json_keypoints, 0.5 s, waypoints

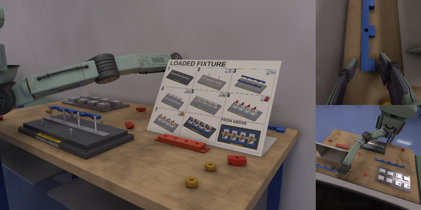R 885 -350 892, 3 -47 -88, -100 -8 0, 48. Base. Camera -41 -961 1164, 73 65 -22, 67 -75 -2
{"arm": {"points": [881.0, -293.8, 997.6, 918.9, -347.6, 891.6, 851.1, -352.9, 891.9]}, "base": [0.0, 0.0, 0.000]}

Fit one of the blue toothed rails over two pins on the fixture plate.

{"arm": {"points": [881.3, -294.0, 994.1, 895.5, -348.7, 887.7, 875.6, -350.2, 887.8]}, "base": [-0.1, -0.2, 0.000]}
